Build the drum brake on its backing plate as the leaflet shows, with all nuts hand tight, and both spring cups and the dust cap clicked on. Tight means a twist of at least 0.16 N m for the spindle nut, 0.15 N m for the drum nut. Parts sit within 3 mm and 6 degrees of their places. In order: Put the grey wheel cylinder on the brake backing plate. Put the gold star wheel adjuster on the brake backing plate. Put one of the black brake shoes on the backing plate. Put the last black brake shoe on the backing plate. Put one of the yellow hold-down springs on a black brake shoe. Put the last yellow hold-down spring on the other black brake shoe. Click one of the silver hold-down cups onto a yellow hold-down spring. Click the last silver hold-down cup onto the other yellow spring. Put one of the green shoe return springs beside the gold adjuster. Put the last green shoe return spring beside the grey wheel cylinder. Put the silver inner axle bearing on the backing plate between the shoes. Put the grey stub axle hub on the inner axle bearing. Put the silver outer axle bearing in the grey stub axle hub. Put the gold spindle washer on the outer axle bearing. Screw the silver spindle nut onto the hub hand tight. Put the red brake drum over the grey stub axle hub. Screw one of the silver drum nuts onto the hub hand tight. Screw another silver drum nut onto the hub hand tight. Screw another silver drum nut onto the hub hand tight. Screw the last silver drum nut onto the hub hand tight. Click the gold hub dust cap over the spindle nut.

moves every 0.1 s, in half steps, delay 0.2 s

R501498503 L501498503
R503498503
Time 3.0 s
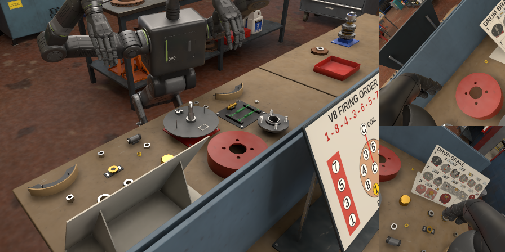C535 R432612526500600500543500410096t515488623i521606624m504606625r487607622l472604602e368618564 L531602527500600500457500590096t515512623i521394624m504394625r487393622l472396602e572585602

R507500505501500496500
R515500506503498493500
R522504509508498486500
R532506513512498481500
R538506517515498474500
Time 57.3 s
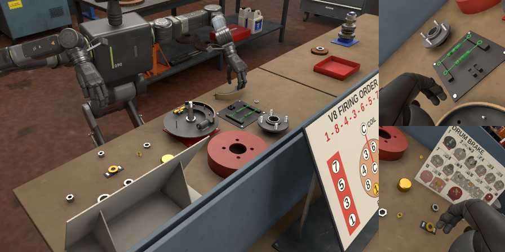C535 R421646504501600500557499418044t515517625i523576625m507576625r490541566l479539560e330616521 L554685600500600500442500581053t515487624i523419625m506419625r490460566l478461560e534633698

hold
hold
hold
hold
hold
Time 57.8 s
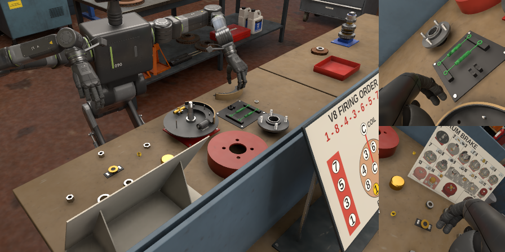C535 R420645503500600500553500415044t515517625i523576625m507576625r490541566l479539560e329616521 L554685600500600500442500581053t515487624i523419625m506419625r490460566l478461560e534633698

R500502500 L499498497
hold
R501502498
hold
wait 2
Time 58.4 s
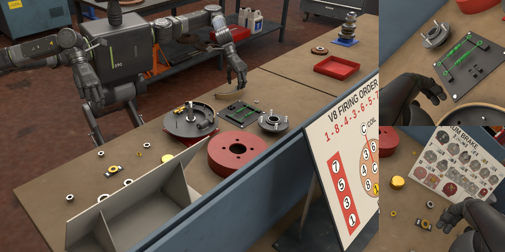C535 R420646503500600500553500415044t515517625i523576625m507576625r490541566l479539560e330616521 L554685599500600500442500581053t515487624i523419625m506419625r490460566l478461560e534633698

L497522501
L497544501
L497558501
L498552499
L497532501
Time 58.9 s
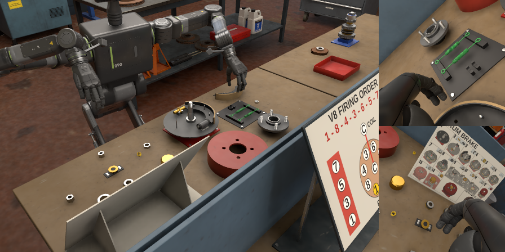C535 R420646503500600500553500415044t515517625i523576625m507576625r490541566l479539560e330616521 L554689600500600500442500582053t515487624i523419625m506419625r490460566l478461560e534633698

L500510500
hold
hold
L498498499
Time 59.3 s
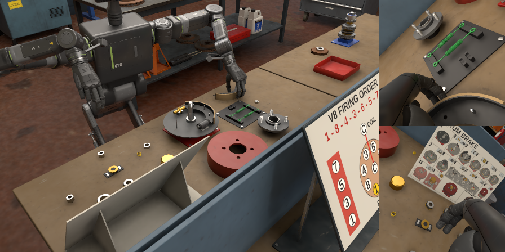C535 R420646503500600500553500416044t515517625i523576625m507576625r490541566l479539560e330616521 L554696600500600500442500581053t515487624i523419625m506419625r490460566l478461560e534634697

Lt500495500i500505500m500505500
hold
Lt500495500i500505500m500505500
Lt500496500i500505500m500504500
Lt500496500i500505500m500504500
Li500505500m500504500
